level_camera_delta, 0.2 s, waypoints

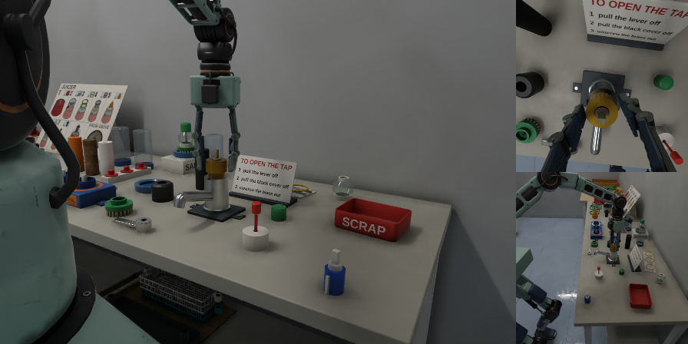R -89 179 795, 0 100 0, 99 0 -16, 57. Camera 299, 0 25 97, 100 -1 0

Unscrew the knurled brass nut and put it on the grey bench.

R500500500500500500476
